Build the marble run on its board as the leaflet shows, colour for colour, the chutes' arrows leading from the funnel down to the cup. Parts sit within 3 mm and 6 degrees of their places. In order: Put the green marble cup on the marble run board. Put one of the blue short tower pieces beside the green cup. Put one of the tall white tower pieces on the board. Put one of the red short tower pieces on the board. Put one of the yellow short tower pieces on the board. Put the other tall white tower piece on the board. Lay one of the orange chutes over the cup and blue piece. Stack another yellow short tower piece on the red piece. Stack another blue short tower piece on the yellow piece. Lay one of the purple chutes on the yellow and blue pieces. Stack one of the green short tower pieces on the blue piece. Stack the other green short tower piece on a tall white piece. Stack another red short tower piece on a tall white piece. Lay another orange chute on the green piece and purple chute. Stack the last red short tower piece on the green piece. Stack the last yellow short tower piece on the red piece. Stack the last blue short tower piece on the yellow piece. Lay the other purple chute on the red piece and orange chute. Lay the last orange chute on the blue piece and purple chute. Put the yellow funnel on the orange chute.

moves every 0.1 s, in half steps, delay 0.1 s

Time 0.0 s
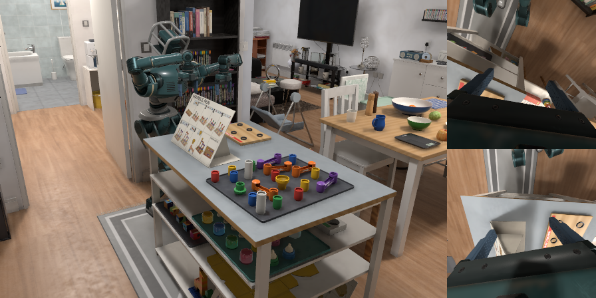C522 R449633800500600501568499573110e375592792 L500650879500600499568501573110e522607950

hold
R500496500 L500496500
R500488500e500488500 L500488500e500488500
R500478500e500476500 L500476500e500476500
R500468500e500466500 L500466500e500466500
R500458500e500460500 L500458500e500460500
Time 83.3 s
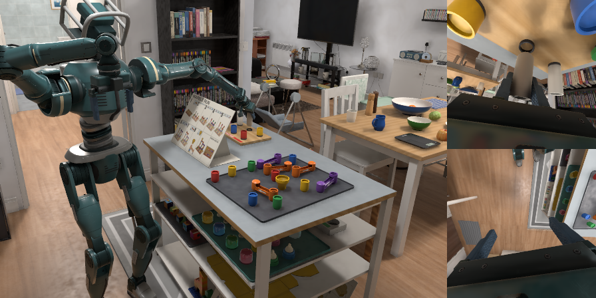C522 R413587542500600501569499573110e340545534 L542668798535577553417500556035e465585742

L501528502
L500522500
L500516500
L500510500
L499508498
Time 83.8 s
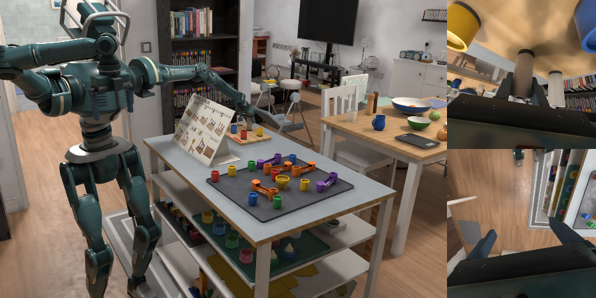C522 R413587542500600501569499573110e340545534 L542674798536577553417501555035e469590739

hold
hold
hold
L500502500500500500521
hold
hold
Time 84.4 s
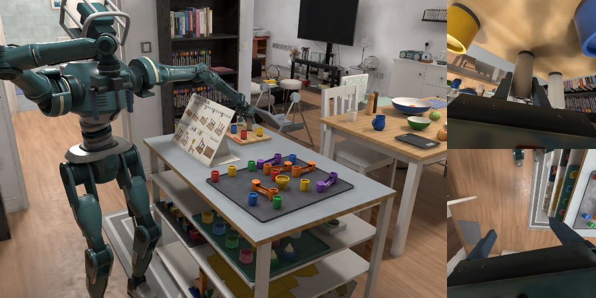C522 R413587542500600501569499573110e340545534 L542675798536577553417501555048e469590738

hold
hold
hold
L500488500
L500466500
L499440492501500502500
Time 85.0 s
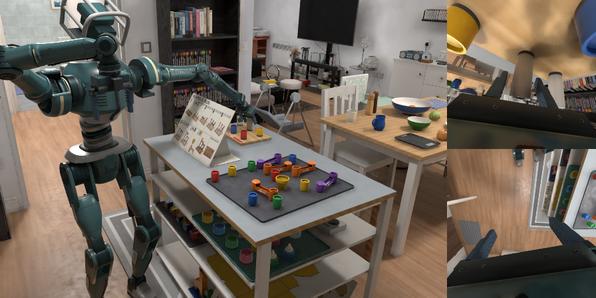C522 R413587542500600501569499573110e340545534 L542674798536577553417501555056e468589739

L504418480499502503500
L509424451497506503493
L514454411496510506500
L521484381496512508500
L522506372495512510500
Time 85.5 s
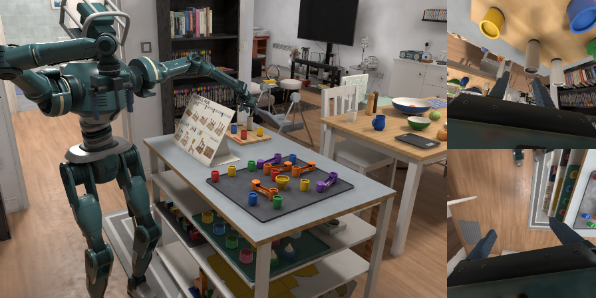C522 R413587542500600501569499573110e340545534 L545656784536579549420499560049e459578747

L522516370493514511500
L520516373492514509500
L519516373492516509500
L520516373492516509500
L520516373492518509500
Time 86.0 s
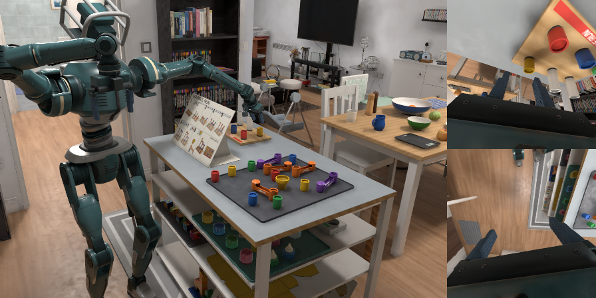C522 R413587542500600501569499573110e340545534 L550660749535585540429496570049e466583742

L520516373492518509500
L519514373492518509500
L520512373492518509500
L521512375494518506500
L519512373494518506500e540524442
